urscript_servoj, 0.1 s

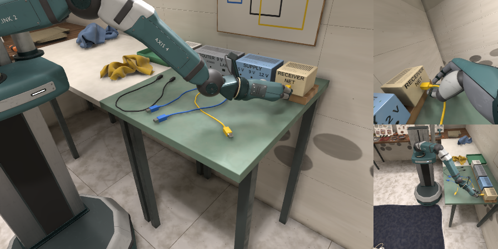R joints -47 71 66 -30 70, 596 625 52, 7 90 -44, 100 -4 9, 9, tips 15 30 124, 16 64 125, 6 43 70. Torso joints 615. Base. Camera 867 -57 417, -59 58 -56, 73 68 -7
servoj([-0.8138, 1.2442, 1.1526, -0.5256, 1.2150])
rq_move(232)
set_thumb([0.015, 0.030, 0.124])
set_index([0.016, 0.064, 0.125])
set_middle([0.006, 0.043, 0.070])
set_torso([0.615])
set_base([0.000, 0.000, 0.0000])

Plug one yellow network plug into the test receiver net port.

servoj([-0.8145, 1.2400, 1.1584, -0.5278, 1.2152])
rq_move(225)
set_thumb([0.015, 0.028, 0.125])
set_index([0.015, 0.066, 0.126])
set_middle([0.006, 0.043, 0.072])
set_base([0.000, 0.000, 0.0002])
